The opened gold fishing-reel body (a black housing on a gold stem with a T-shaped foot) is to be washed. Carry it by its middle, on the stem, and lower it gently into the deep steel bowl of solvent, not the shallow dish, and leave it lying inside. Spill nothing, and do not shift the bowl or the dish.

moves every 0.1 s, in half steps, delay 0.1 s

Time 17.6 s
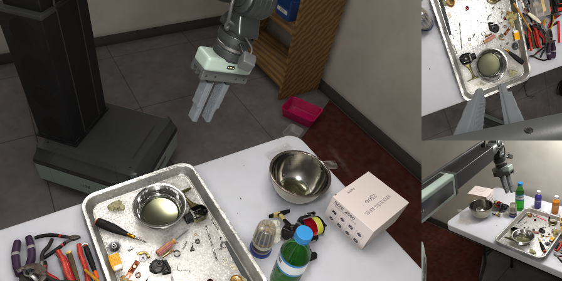C544 R498634400469594485416466458023e504571431

R500554500e497542499
R500552500e498542501
R500552500e498542501
R500554500e498542501
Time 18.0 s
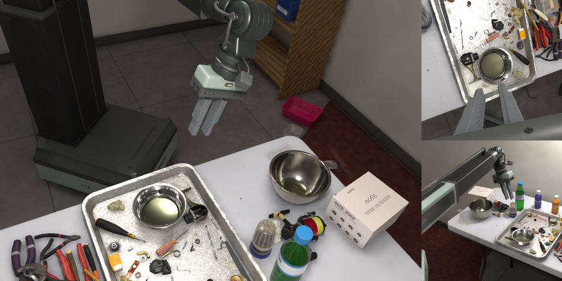C544 R498642400469594485416466458023e504578430

R500554500e498542501
R500554500e498542501
R500550500e501544502
R500550500e501544502
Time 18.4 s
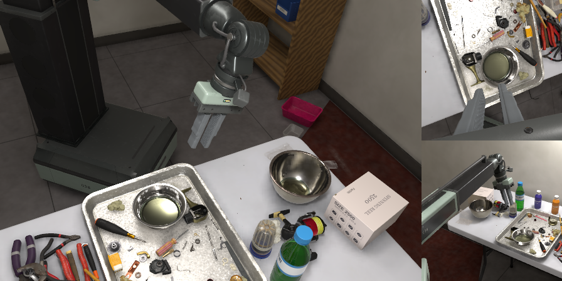C544 R498654400469594485416465458023e504591431

R500554500e497542499
R500554500e497542499
R500552500e498544501
R500550500e501542502
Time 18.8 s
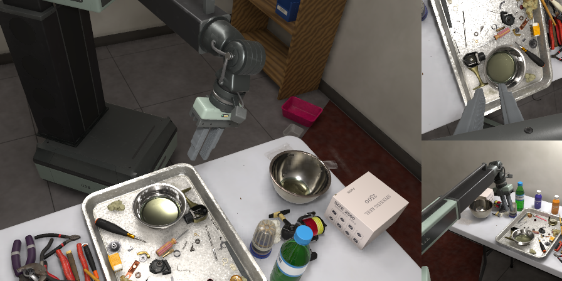C544 R498664400469594485416466458023e504601430

R500552500e498542501
R500552500e498542501
R500552500e498542501
R498554501e498542501
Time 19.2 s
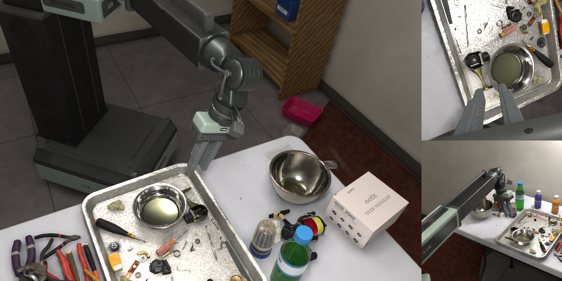C544 R498674400469594485416465458023e504611430

R500552500e498542501
R500552500e500542500
R500550500e501544502
R500544500e504542502
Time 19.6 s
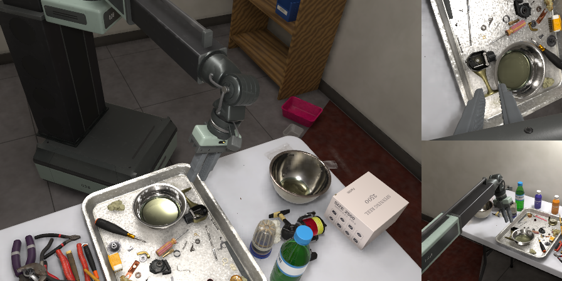C544 R498682400469594485416465458023e504618430

R500534500e507538503
R500522500e502524503
R500512500e501514502
hold
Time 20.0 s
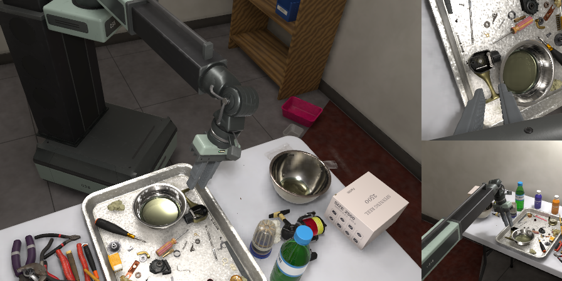C544 R498689400468593484417464458023e505626431

hold
hold
R500504500
R500518500e498518501
R500534500e498534501
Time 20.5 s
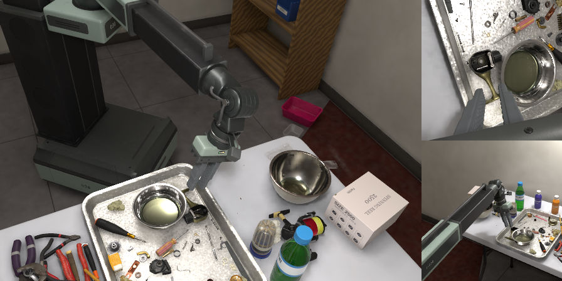C544 R498690400468593484417464458023e505627431

R500544500e498542501
R500544500e498544501
R500534500e499534503
R500516500e499518503
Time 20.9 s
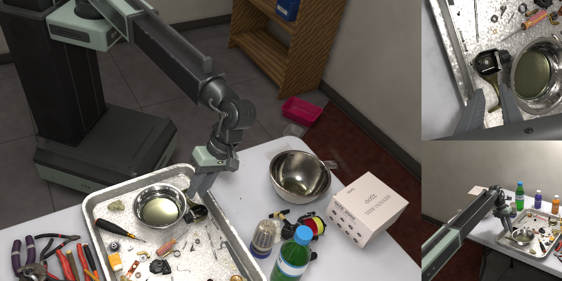C544 R498700400468593484417464458023e505637431

hold
hold
R490502499501494497500
R482506497501488494500
R486506497505492492500
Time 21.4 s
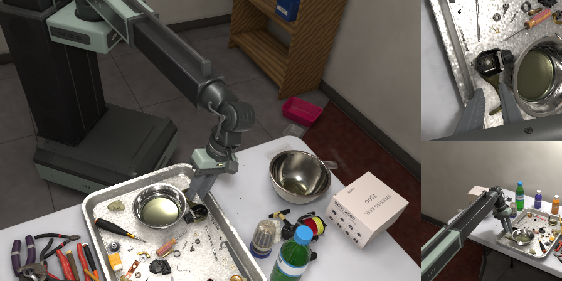C544 R497701400470594483418465455023e501638431

R496508498506498491500
R499508498505500490500
R498506501505500490500
R498506501505500490500
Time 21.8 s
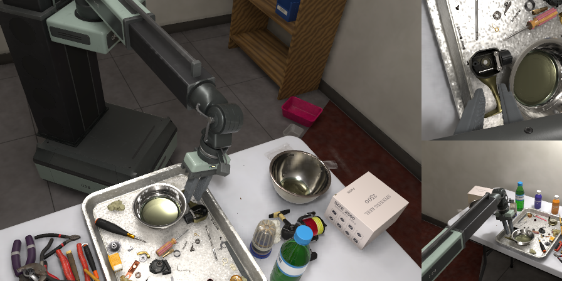C544 R496702400476596486417472452023e498638429

R503506501505500490500
R506508501508500486500
R504508502510500482500
R503506501507500489477
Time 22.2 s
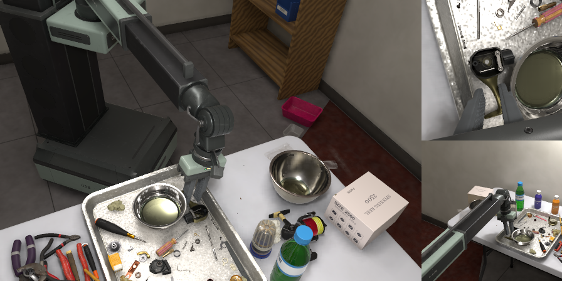C544 R496704400486599492414484451023e491638426

hold
hold
hold
hold
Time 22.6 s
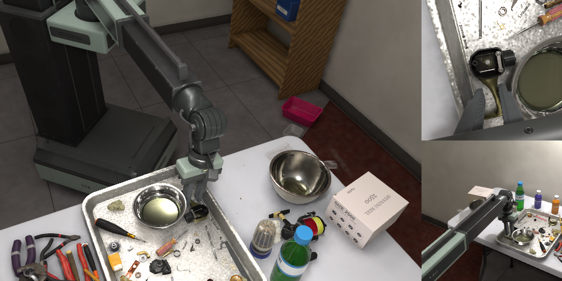C544 R496704400489599494414488451023e490638425

hold
hold
hold
R501498502499498506500
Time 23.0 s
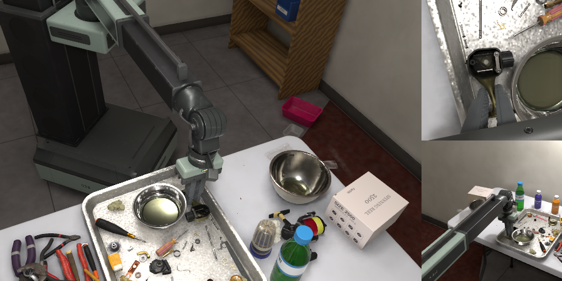C544 R496704400489599494414488450012e490638425

R503496501495494510500
R506494501493494511500
R504494502493494511500
hold
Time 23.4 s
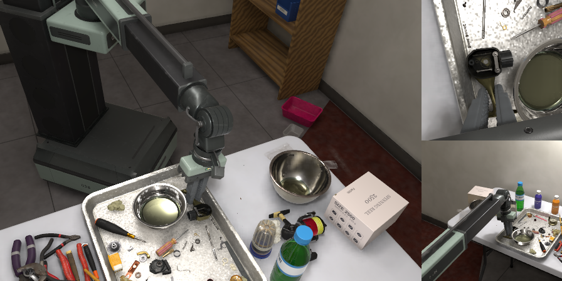C544 R497704400483598489417480448012e495638429

R501498502
R500500500500500500500
hold
R500498500
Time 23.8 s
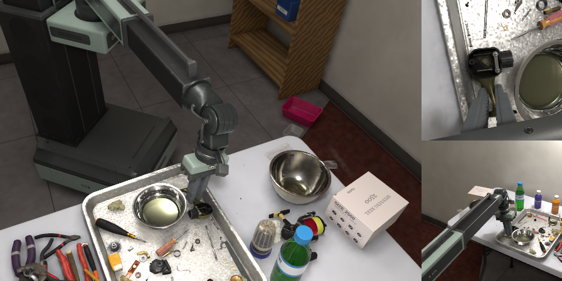C544 R497703401481597488418477447012e496638429

R500492500e501492502
R500478500e501478502
R500462500e503464501
R500448500e504456502
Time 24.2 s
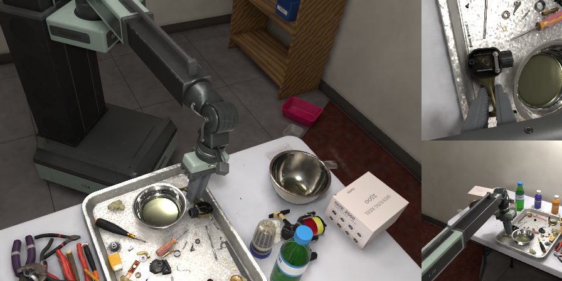C544 R497701401481597488418477447012e496636429

R500442500e508456505
R500444500e505458504
R500444500e503456501
R500444500e501458502
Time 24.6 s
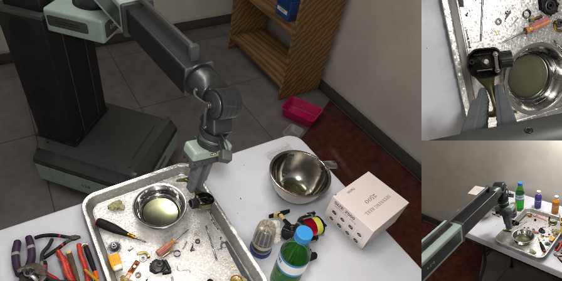C544 R497690401480597487418476447012e497623430

R500444500e501458502
R500444500e500456500
R500450500e497456499
R500464500e493464497
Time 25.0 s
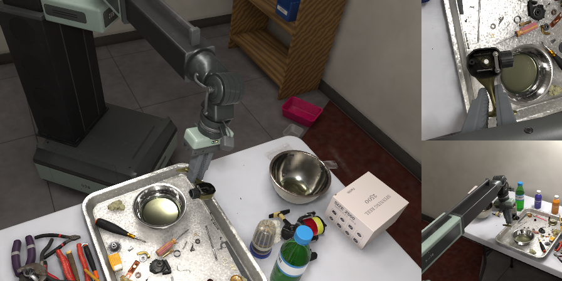C544 R497681401480597487418476447012e497616430

hold
hold
hold
R526500505498500497500
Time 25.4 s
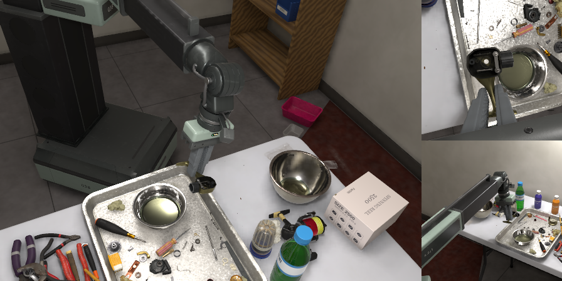C544 R497676401481597488418477447012e496611429

R556502510498498492500
R579502515498496489500
R595502517496496486500
R603502519495498484500
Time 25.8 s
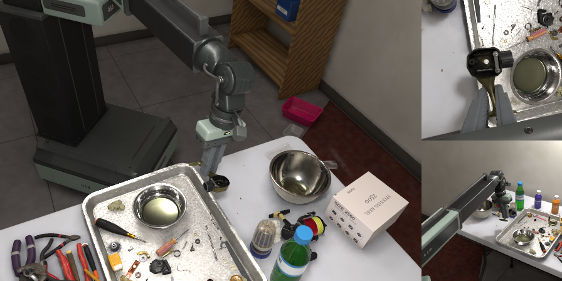C544 R511677403487598486418481446012e506611433

R604500521497496483500
R600500518498496485500
R603498519497496483500
R603498519495496484500
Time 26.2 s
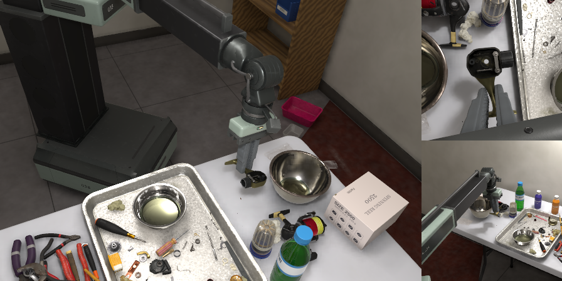C544 R531677406497599483418488445012e517611436

R601496520495496484500
R603496519495498484500
R600496518496498486500
R585496516497496488500
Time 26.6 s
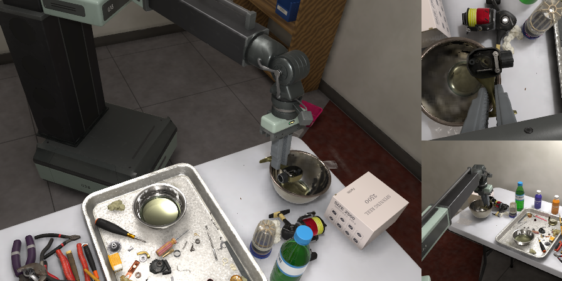C544 R554676410509598480418496443012e531611441

R561494512497496488500
R533494508
R511498503
hold
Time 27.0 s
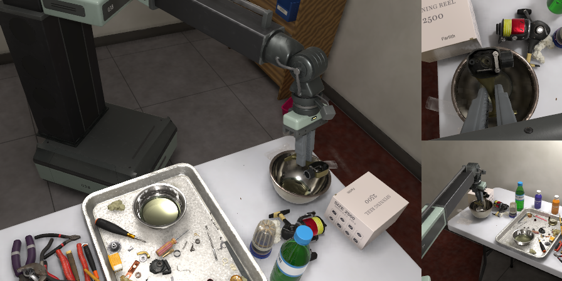C544 R568675413516596479419501441012e539611444

hold
hold
hold
R497498499
hold
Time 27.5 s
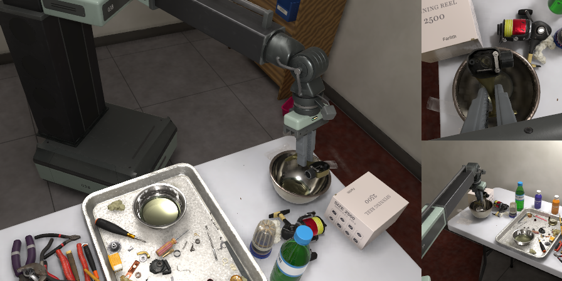C544 R568675413516596479419501441012e539611444

hold
R500500500
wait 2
R500504500
R500516500e500516500
R500532500e500532500
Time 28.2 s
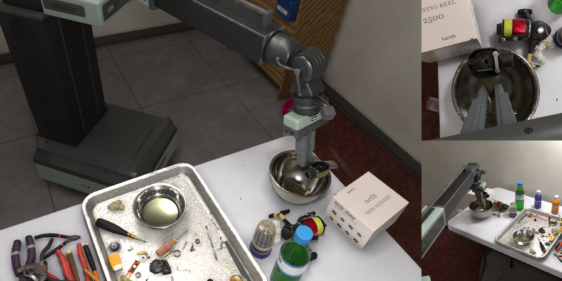C544 R568677413516596479419501441012e539612444

R500546500e502540499
R500554500e504544495
R500554500e504544495
R500552500e501542497
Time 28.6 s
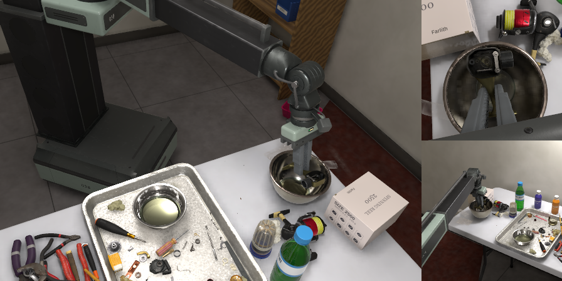C544 R568687413516597479419501441012e539622443

R500554500e502542499
R498548501e498542501
R498536501e494540506
R500518500e498520504
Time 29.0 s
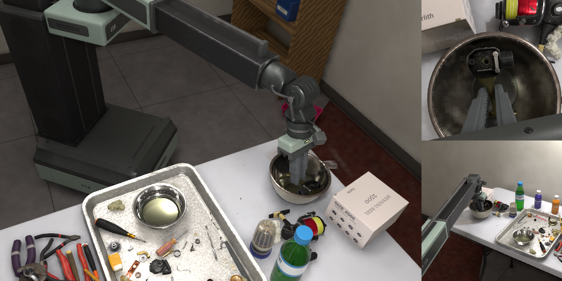C544 R568695413516596479419501441012e539630444

hold
hold
hold
hold
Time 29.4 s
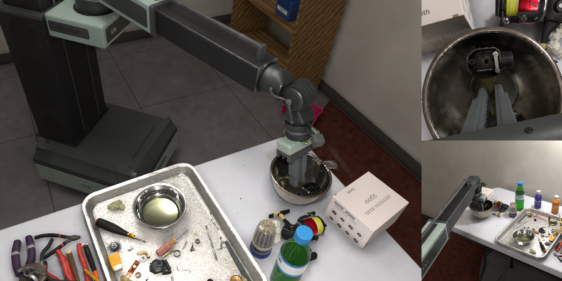C544 R568697413516596479419501441012e539632444

R500500500500500500528
hold
hold
hold
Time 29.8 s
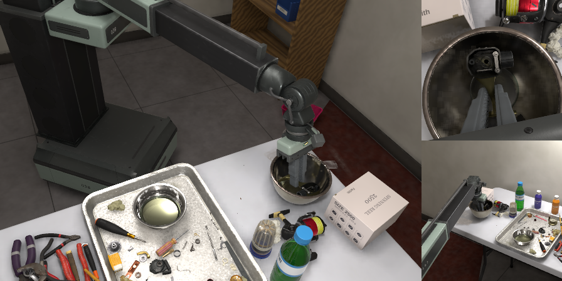C544 R568697413516596479419501441012e539632444

hold
hold
hold
hold
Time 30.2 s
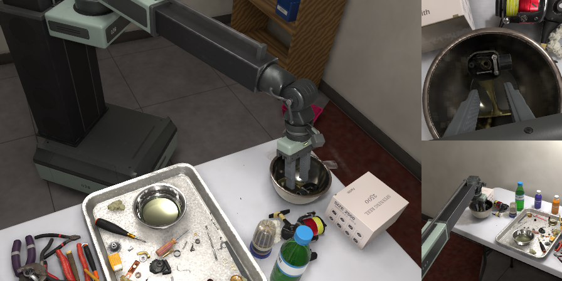C544 R568697413516596479419501441040e539632444

R500496500
R500486500e500486500
R500472500e500472500
R500458500e497462502
